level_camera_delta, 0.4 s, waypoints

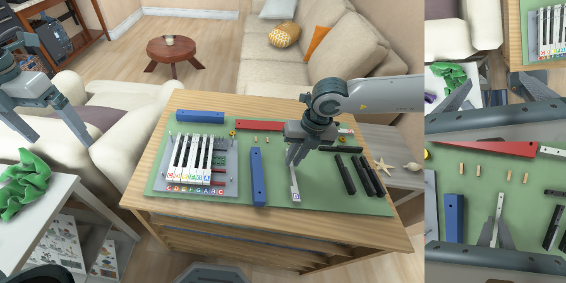R 264 529 355, -1 100 0, 100 1 -9, 16. L -366 349 299, 0 100 0, 100 0 -9, 128. Base. Camera 585, 0 77 64, 100 0 0

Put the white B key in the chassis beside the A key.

R507505499500500499500 L500500500500500500500 B500500500
